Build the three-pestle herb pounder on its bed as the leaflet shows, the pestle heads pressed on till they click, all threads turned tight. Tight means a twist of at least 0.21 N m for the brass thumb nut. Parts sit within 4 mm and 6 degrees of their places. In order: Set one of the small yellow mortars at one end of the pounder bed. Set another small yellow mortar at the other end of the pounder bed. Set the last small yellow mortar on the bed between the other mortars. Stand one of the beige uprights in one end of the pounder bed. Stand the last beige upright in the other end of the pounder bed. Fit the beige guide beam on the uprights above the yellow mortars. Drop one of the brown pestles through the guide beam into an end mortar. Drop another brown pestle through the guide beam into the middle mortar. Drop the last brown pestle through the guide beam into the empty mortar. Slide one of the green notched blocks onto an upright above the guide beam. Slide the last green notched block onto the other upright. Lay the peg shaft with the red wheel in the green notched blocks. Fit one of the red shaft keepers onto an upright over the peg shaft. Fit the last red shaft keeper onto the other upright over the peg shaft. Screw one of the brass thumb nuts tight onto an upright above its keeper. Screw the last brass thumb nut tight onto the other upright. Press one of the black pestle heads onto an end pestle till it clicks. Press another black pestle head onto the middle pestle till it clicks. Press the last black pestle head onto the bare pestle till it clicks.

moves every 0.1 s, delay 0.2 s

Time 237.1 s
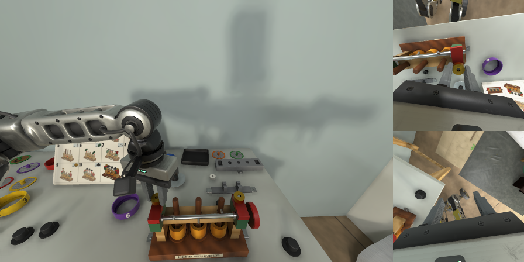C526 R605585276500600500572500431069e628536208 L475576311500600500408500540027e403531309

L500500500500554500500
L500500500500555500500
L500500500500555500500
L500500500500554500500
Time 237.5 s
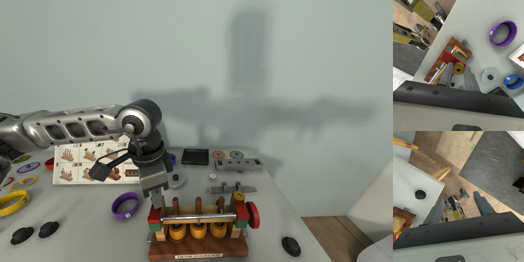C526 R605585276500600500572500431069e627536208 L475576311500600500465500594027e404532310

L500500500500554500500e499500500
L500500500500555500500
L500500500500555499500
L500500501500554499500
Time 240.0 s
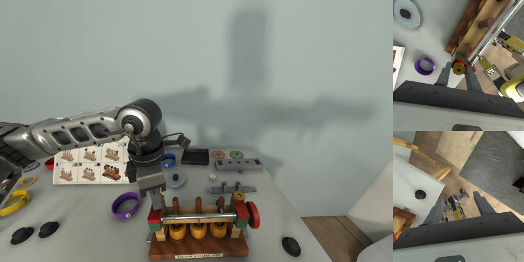C526 R605585276500600500572500431069e628536208 L475576311500600500543500410034e405538311

L500500500500446500500
L500500500500446500500
L500500500500445500500
L500500500500445500500e499495499
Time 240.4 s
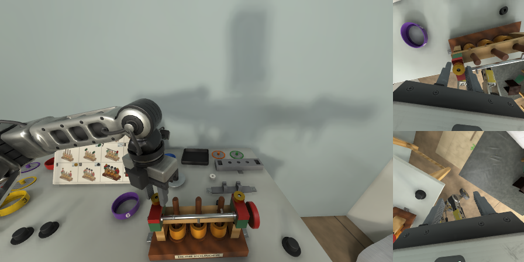C526 R605585276500600500572500431069e628536208 L475576311500600500595500468034e405536311

L500500500500446500500
L500500500500446500500
L500500500500446500500
L500500500500445500500e499494499
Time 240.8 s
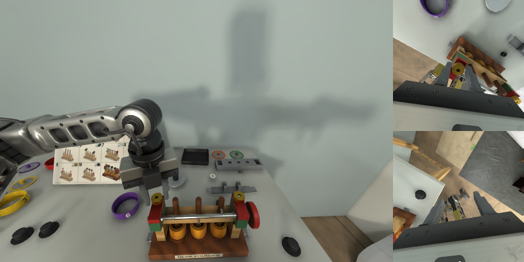C526 R605585276500600500572500431069e627536208 L475576311500600500589500546034e404535310

L500500500500445500500
L500500499500446500500
L500500499500446500500
L500500500500446500500
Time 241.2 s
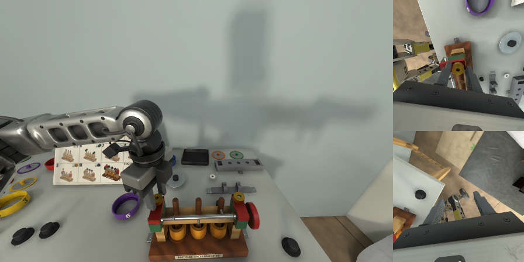C526 R605585276500600500572500431069e628536208 L475577311500600500527500596034e404534310

L500500500500446500500e498493498
L500500500500445500500
L500499500501445500500
L500500500500446500500
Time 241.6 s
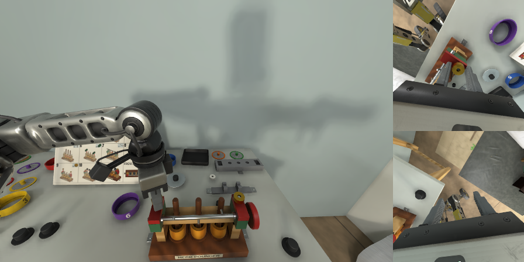C526 R605585276500600500572500431069e628536208 L475577311500600499450501587034e404532310

L500500500500446500500
L500500501500446500500
L500500500500446500500e501495499
L500500500500445500500
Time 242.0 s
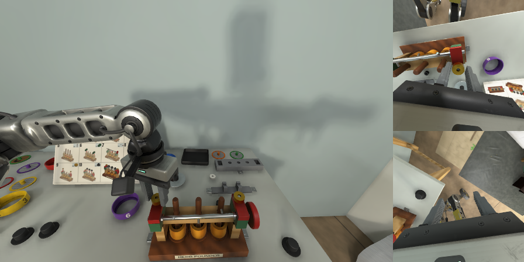C526 R605585276500600500572500431069e628536208 L475576311500600500403500523034e403530309

L500500500500445500500
L500500500500446500500
L500500500500446500500e500494499
L500500500499451500466
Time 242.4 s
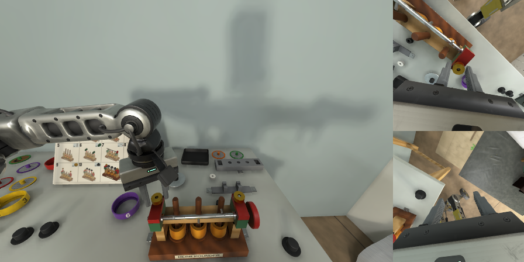C526 R605585276500600500572500431069e627536208 L475576311500600500416501446034e403529309

L500500500500476500500
L500500500500505500500
L500500500500531500500
L500500500500547500500
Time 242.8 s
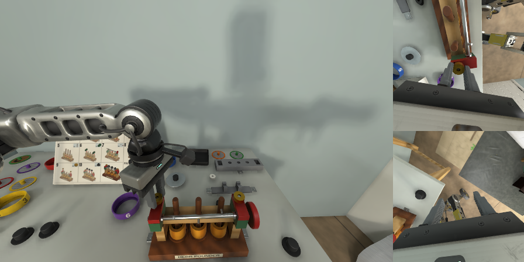C526 R605585276500600500572500431069e627536208 L475576311500600500464500407025e403527309

L500500500500553500500e501503501
L500500500500554500500
L500500500500555500500
L500500500500555500500e499501500
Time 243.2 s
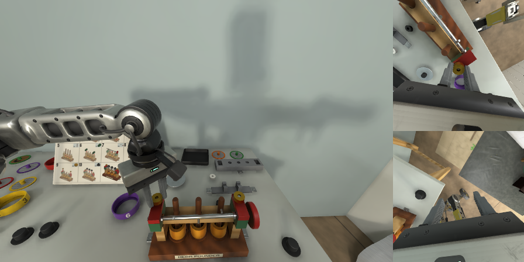C526 R605585276500600500572500431069e628536208 L475576311500600500418500443025e403529309

L500500500500554500500
L500500500500554500500
L500500500500555500500
L500500500500555500500
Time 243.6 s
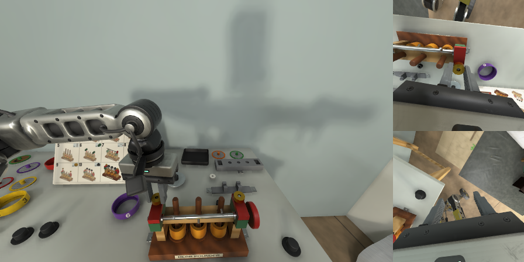C526 R605585276500600500572500431069e627536208 L475576311500600500402500521025e403529309

L500500500500554500500
L500500500500554500500e499500500
L500500500500555500500
L500500500500555500500
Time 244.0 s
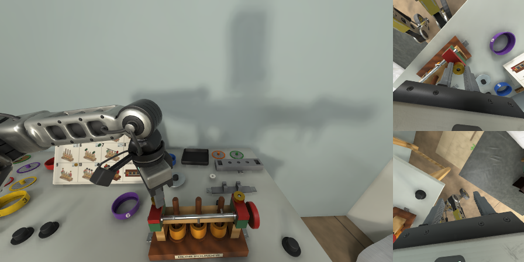C526 R605585276500600500572500431069e627536208 L475576311500600500447500585025e404532310

L500500500500554500500
L500500500500554500500
L500499500500554499500
L500499500500554499500e498502499
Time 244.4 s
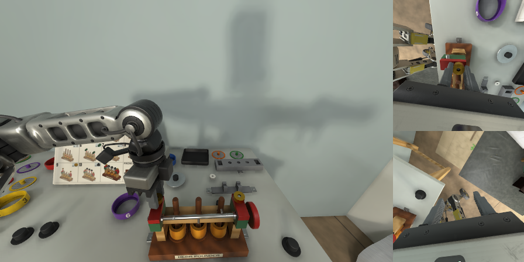C526 R605585276500600500572500431069e628536208 L475576311500600500525500597025e404533310

L500499500500555500500
L500499500500555500500
L500499501500554500500
L500499500500554500500e499501500
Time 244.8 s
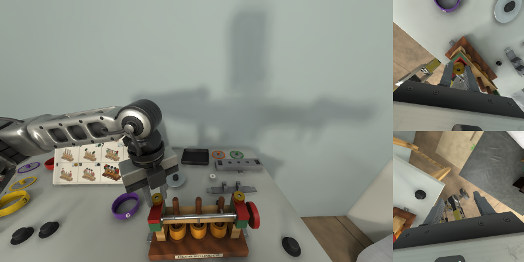C526 R605585276500600500572500431069e628536208 L475576311500600500587500549025e404534310

L500499500500555500500
L500499500500555500500
L500499500500554500500
L500499500500554500500
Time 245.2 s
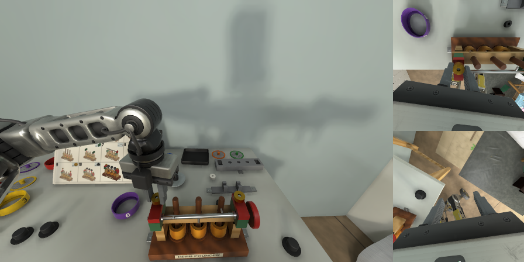C526 R605584276500600500572500431069e627536208 L475576311500600500596500470025e405536311

L500499500500555500500e499501500
L500499500500551500500
L500499500500532500500
L500500500500512500500
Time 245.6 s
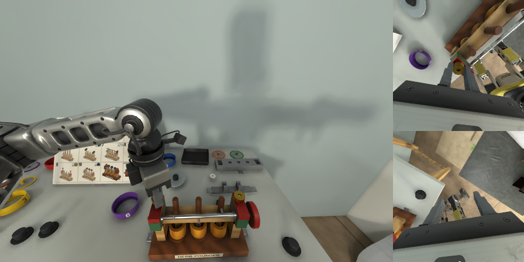C526 R605584276500600500572500431069e628536208 L475576311500600500545500410025e405537311

hold
hold
L500499500500492500510
L500499500500482500509
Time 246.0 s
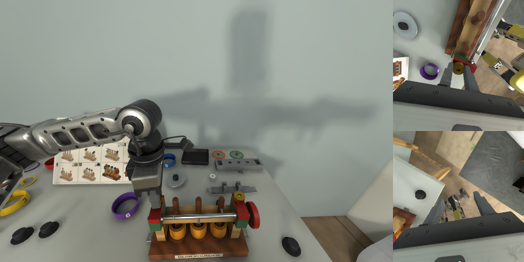C526 R605585276500600500572500431069e628536208 L475576311500600500517500401025e405538311

L500499500500466500500
L500500500500453500500
L500500500500447500500e498496499
L500500500500446500500
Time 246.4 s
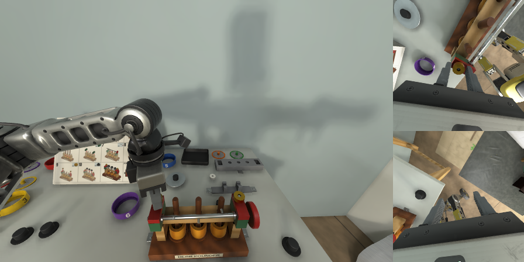C526 R605585276500600500572500431069e627536208 L475576311500600500543500410034e405538311

L500500500500446500500
L500501500500446500500
L500500500500445500500e499494499
L500500500500445500500
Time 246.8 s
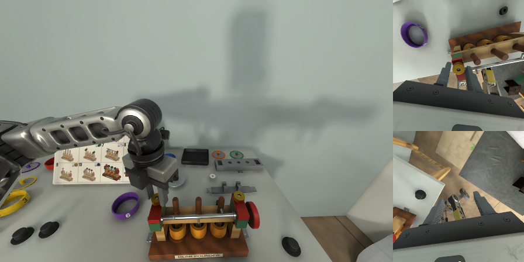C526 R605585276500600500572500431069e628536208 L475576311500600500595500468034e405536311

L500500500500446500500
L500500500500446500500
L500500500500445500500
L500500500500445500500e497493498
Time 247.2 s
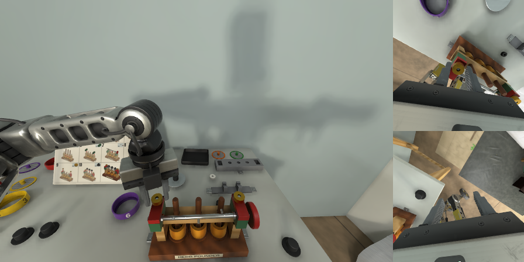C526 R605585276500600500572500431069e628536208 L475576311500600500589500546034e404535310

L500500500500446500500
L500499500500446500500
L500500500500446500500
L500500500500446500500
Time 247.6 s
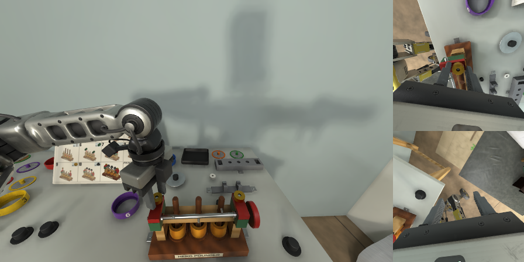C526 R605584276500600500572500431069e627536208 L475576311500600500528500596034e404532310

L500500500500446500500
L500500500500445500500
L500500500500445500500e499495499
L500500499500446500500
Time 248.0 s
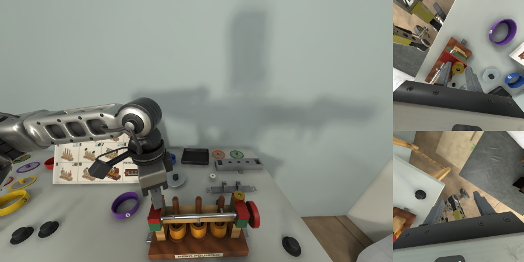C526 R605584276500600500572500431069e628536208 L475576311500600500450500587034e404531310

L500500499500446500500
L500500500500446500500
L500500501500446500500e501494499
L500500500500445500500
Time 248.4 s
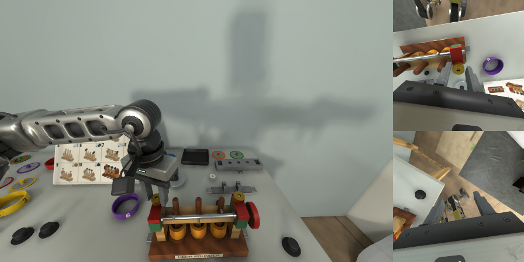C526 R605585276500600500572500431069e628536208 L475576311500600500403501523034e403530309

L500500500500445500500
L500500500500446500500
L500500500500446500500e501495499
L500500500499450500466
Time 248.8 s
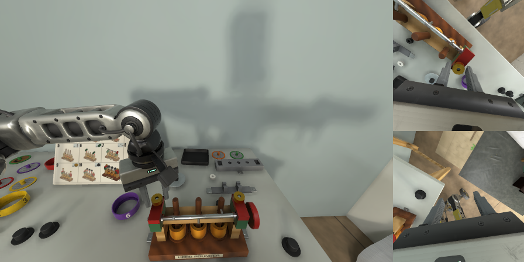C526 R605585276500600500572500431069e628536208 L475576311501600500416501446034e403529309

L500500500499476500500
L500500500500505500500
L500500500500531500500
L500500500500547500500
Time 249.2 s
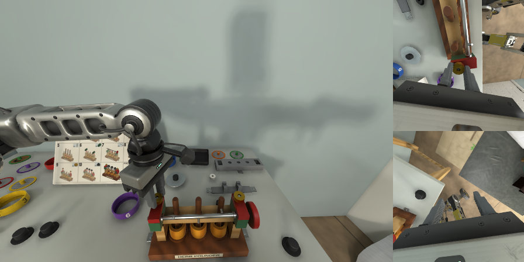C526 R605585276500600500572500431069e627536208 L475576311501600500464500407025e403527309

L500500500500554500500e502502501
L500500500500555500500
L500500500501554500500
L500500500501554500500
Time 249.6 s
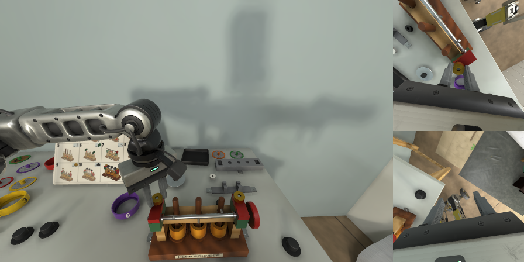C526 R605585276500600500572500431069e628536208 L475576311500600500417500444025e403528309

L500500500500555500500e499500500
L500500500500555500500
L500500500500555500500
L500500500500555500500
